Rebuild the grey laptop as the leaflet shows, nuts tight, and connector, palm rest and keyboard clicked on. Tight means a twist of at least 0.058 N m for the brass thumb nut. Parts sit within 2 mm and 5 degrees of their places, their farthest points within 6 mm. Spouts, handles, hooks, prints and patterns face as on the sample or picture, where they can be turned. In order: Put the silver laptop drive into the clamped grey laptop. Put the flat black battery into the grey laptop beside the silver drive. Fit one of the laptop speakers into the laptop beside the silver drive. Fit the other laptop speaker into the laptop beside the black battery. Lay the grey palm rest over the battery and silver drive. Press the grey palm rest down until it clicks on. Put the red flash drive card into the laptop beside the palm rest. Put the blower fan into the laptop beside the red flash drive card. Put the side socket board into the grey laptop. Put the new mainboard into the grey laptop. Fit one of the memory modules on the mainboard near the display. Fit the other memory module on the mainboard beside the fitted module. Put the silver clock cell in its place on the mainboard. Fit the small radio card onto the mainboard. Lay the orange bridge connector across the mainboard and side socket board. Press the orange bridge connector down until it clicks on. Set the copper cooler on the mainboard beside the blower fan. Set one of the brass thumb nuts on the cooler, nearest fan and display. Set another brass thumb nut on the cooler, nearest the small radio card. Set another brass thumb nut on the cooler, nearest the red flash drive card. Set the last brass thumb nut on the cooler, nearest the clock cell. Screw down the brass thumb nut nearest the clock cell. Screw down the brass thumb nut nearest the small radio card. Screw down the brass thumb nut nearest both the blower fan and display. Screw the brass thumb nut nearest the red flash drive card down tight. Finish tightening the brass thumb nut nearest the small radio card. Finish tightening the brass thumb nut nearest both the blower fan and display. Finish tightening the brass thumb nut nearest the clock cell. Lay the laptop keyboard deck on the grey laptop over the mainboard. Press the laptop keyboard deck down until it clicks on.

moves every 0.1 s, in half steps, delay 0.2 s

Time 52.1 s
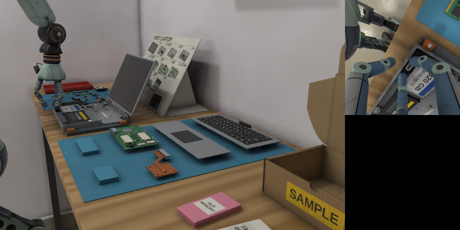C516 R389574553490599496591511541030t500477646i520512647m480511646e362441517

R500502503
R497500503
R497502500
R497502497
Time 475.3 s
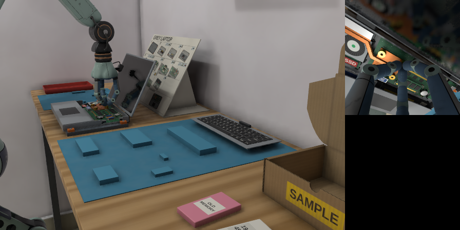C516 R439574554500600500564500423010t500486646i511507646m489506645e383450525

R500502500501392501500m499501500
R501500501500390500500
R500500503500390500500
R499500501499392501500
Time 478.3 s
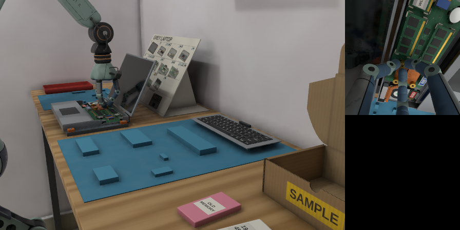C516 R438575554500600500402500479009t500486647i511506648m490505647e383450525

R500502503500606500500
R499502501500614500500i491496496
R500504503500614500500i493497497
R501506501500614500500i493497497m504497498
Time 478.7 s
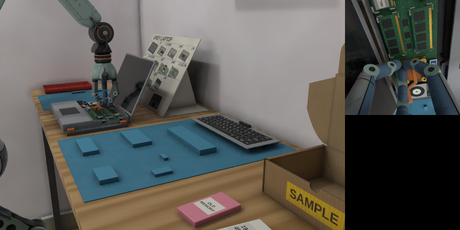C516 R438575554500600500413500549001t500491645i508503645m493504645e383450525

R501506501499610501500t500504498i492497496m505497497
R501506501499610501500t500505497i491496495m507496496
R501506501500612500500
R501506501499612499500t500506497i489495494m509495495
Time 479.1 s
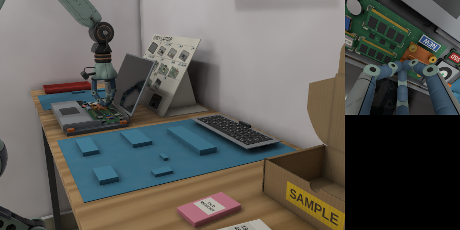C516 R438575554500600500478500598000t500492645i508503645m493504645e383450525

R501506499500612500500t500508496i488495493m510495494
R501506499500612500500i487494492m511494493
R501506499500614500500t500509495m512494492
R500506500500612500500t500510495i485493491m513493492
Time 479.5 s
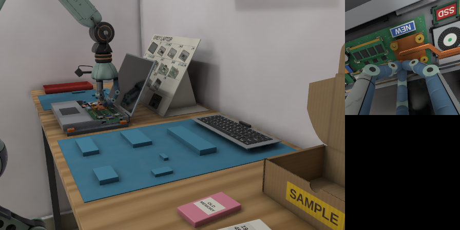C516 R439575554500600500558500582000t500491645i507503645m493504645e384450525

R500506500500612500500t500511494i484493490m514493491
R500506500500612500500i484492489m515492490
R500506500499612499500t500512493i483491488m516491489
R500506500499612499500
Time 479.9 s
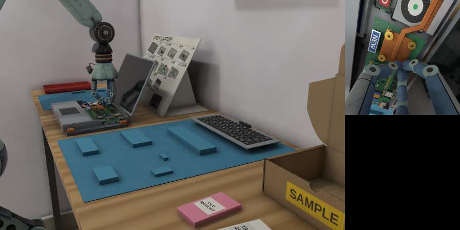C516 R439575554500600500599500511000t500492645i507503645m493503645e384450525

R500506500500612500500
R499506501500610500500
R499506501500614500500
R499504501500604500500t500512493i483491488m517491489
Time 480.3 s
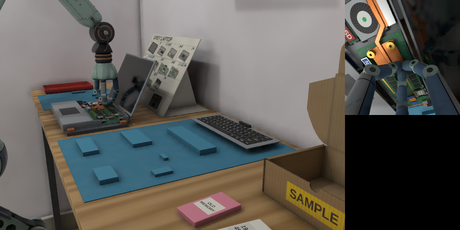C516 R439575553500600500575500434000t500492645i507503645m492503645e384450525

R499500501500568500500t500508496i488494492m512494493
R499492501500516500500t500499499i499500498m501500498
R500488503500456500500t500492501i506504501m494504501
R500484503501410499500t500492502i508505501m492505502
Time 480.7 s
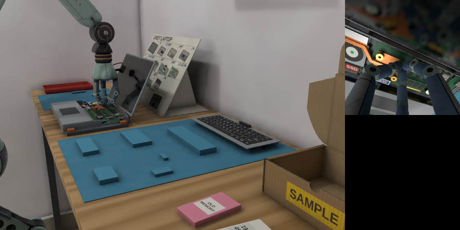C516 R438574553500600500536500407000t500492645i507504645m493504645e383450525

R498492507500392500500t500494502i507504502m493504502
R497498511500388500500i503502501m497502501
R497500514501386501500
R494500514501384501500
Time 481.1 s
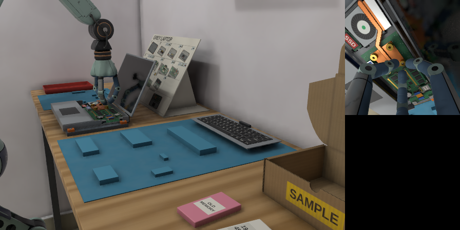C516 R438572555500600500590499456016t500484646i514508646m486508646e382449525

R494502514500388500500
R494502514500386500500
R494500514500388503500
R494500514500388503500
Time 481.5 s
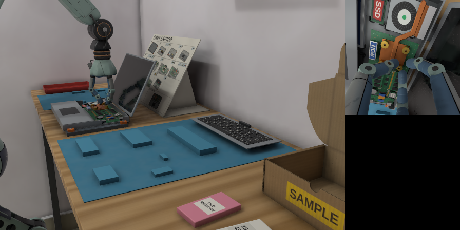C516 R437572558501600500591499541016t500484647i514508646m486508646e382450526

R494500514500388500500
R491500514500386500500
R491500514501386501500
R492500512501386501500
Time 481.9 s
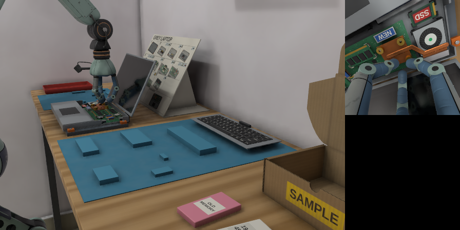C516 R435572561500600500530500595016t500484647i514508646m486508646e381450527

R494500511500388500500
R494500511500386500500
R495500507501386501500
R499500501501388501500
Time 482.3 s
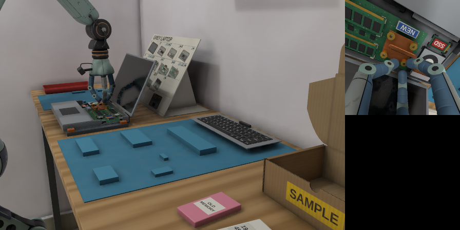C516 R434572564500600500446500584016t500484647i514508646m486508646e381450528

R499504499500384500500
R499508499500386500500
R500510500500386500500
R501508499500394500500
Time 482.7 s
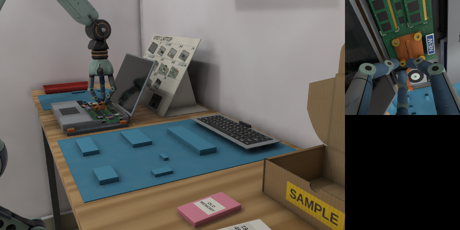C516 R433573564500600500401500515016t500484647i514508646m486508646e381450528

R501504499500436500500
R500502500500478500500
hold
hold
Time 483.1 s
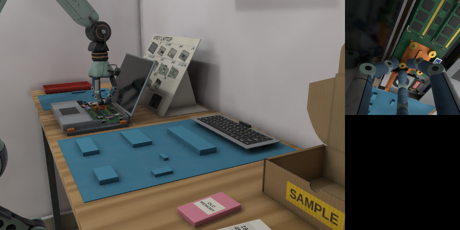C516 R433574564500600500407500465016t500484647i514508646m486508646e382450528

Rt500505500i496498500m504498500
R499502499
Rt500505500i496498500m504498500
R500502500501506501500t500500499i496497500m504498500
R500502500500546500500t500499500i500500499m504498500
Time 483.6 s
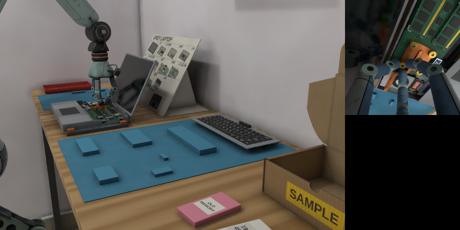C516 R433575564500600500406500465010t500487647i511507647m489507646e382450528

R500502500500590500500t500504499i496498498m503498499
R500502503500610500500t500508497i492496495m506495495
R501504501500618500500i492496496m505495496
R501504501499618499500
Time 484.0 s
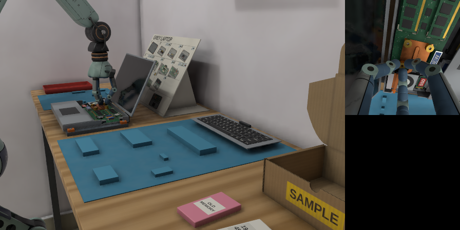C516 R433575564500600500400500508008t500487647i511506646m491506647e382451528

R501504501499616499500m504497498
R501506501500612500500t500504499i493497497m505497498
R501506501500614500500t500504498i492496496m506497497
R501506501500614500500t500505498i491496496m507496496
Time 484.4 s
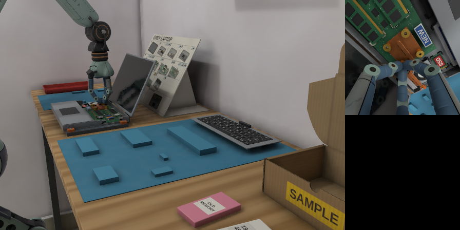C516 R434574564500600500442500582001t500492645i509504645m493504645e382451528

R501506501500616500500t500506497i490495494m508495495
R501506501500616500500i489495494m509495495
R501506501500616500500t500508496i488495493m510495494
R503506500500614500500i487494492m511494493
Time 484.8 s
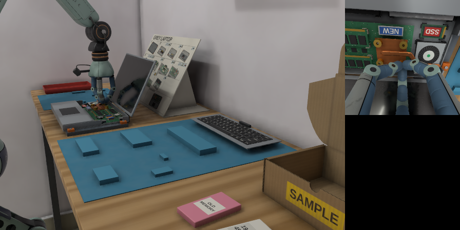C516 R434574564500600500525500597000t500492645i508503645m493503645e382451528

R503506500500614500500t500509495i486493491m512494492
R501506501500616500500t500510494m513493491
R501506501499618499500t500511494i484492490m514493490
R501506501499616499500t500512493i484492489m515492489
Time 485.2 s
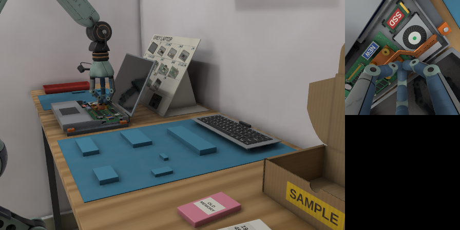C516 R434574564500600500589500545000t500492645i508503645m493503645e382451528

R500506500501614499500i483491488m516492489
R500506500501616499500
R501506501499618499500
R501506501499616499500
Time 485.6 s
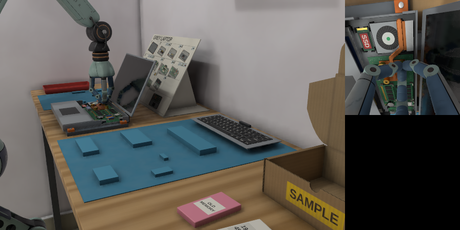C516 R434574563500600500592500461000t500492645i507504645m493503645e382451528

R501504501500606500500
R501498501500566500500t500507496i488494493m511495493
R501494501501516499500t500498499i499500498m501500498
R501494501501458499500t500492501i506504501m494504501
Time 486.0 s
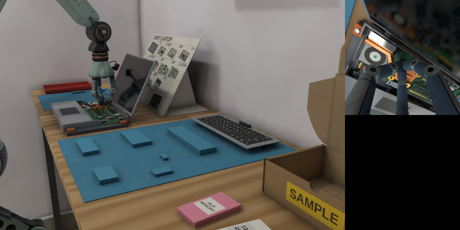C516 R434574563499600500537500407000t500492645i507504645m493503645e382451528

R501496501500410500500t500491502i507504502m493505502
R501500501500390500500
R501502501500386500500
R501502501500386500500
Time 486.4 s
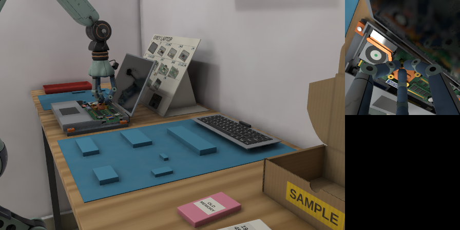C516 R434574564500600500571500430013t500485646i512507646m488507646e382450528

R501500501501384501500
R501500501501386501500
R500500500500388500500
R499500501500388500500
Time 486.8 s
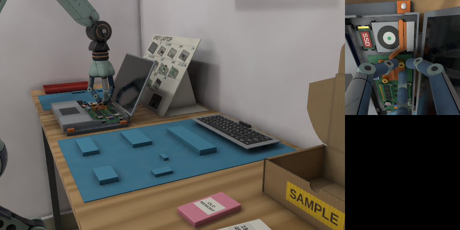C516 R434574564500600500600500509017t500483646i514508647m486508647e382450528

R499500501500386500500
R499500501500384500500
R499500501501384501500
R499500501500388503500
